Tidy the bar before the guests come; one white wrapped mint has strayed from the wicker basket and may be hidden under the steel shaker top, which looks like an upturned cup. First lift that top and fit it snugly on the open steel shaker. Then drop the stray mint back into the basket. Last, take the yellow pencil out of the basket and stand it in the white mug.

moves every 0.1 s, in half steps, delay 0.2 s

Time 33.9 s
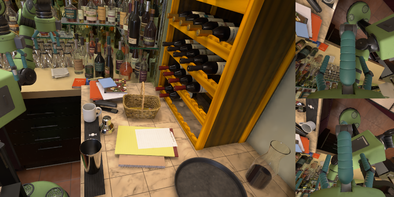C534 R389587397500600500472500404102e346557349 L393587465500600500473500404102e349565506

hold
L501500501
L503500506499498499500
L506500514494494497500
L511502527490490496500
L518504539486486495500e491524533
L523508552481482493500e490532540
L529514563477478492500e487542548
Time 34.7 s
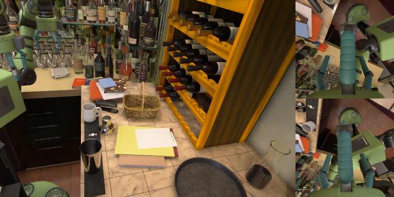C534 R389587397500600501472500404102e346557349 L395587468502600496477496403102e349567510

L535520571473474494500e490554557
L539528578470472494500e493562562
L545538584467470494500e498572564
L552550585466470495500e503582566
L558564585463472498500e512592566
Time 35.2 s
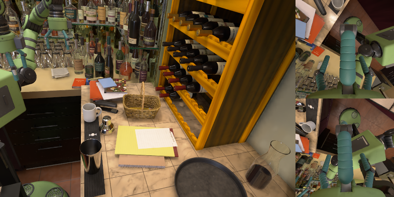C534 R389587397500600501472500404102e346557349 L403592484510596475496475403102e347578521

L566578576463474501500
L573592566463476504500
L582602547466478507500e545610548
L589612529469482509500e558610538
L593616503472488512500e572604526
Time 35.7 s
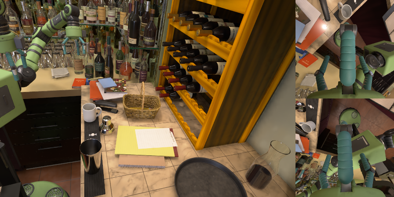C534 R389587397500600500472500404102e346556349 L415607498515588454512453413102e352599534

L598620477476494513500e584604516
L600618452482498513500e596592503
L601612428489504512500e603580490
L598604408496508510500
Re499500501 L592594391502510507500e614554464
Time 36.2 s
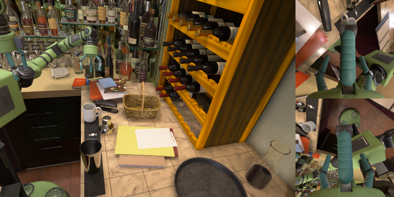C534 R389587398500600500472500404102e346557349 L435631494509580441521440423102e369619537

Re497500500 L583584377509514505500e612538454
Re497500500 L575572370514516500500e609516446
Re500500500 L567558368520516497500e606498437
L559548374524516492500e597486432
Re500498497 L550538380528516488500e588474429
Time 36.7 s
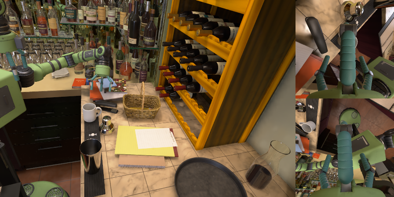C534 R389587397500600500472500404102e345557350 L454649467500584446514446417102e393627527

L545530391531516485500e579468428
L540524403531516482500e564456432
L534516417532514481500e556452432
L530510430531512479500e545452438
L529504443529510478500e536452441
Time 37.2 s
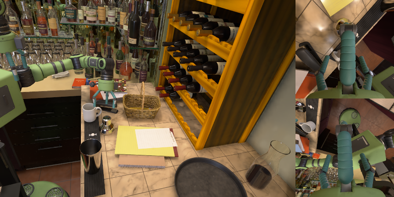C534 R389587397500600500472500404102e346557349 L462655447503593463500463407102e409620513

L527502454526508481500e528454447
L524500463523506481500e521460454
L520496473521506484500e514462461
L516496480517504485500e510468469
L512496487512504490500e505478480
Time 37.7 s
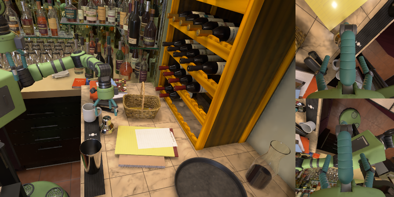C534 R389587397500600500472500404102e346557350 L467655437515597481491482402102e415611502

L508498491507502493500e504488487
Le501492493
hold
hold
hold
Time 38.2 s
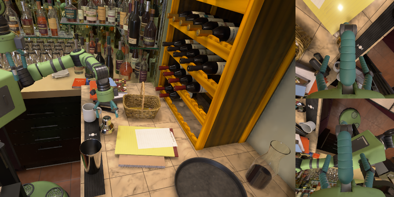C534 R389587397500600500472500404102e346557349 L469655435520597486488488401102e416608499

hold
R500498500
R500490500e501490499 Le501496501
R500480500e501478499 Le502490504
R500470500e501466499 Le502482504
R500464500e500462497 Le502478504
R500462500e500462500 Le502476504
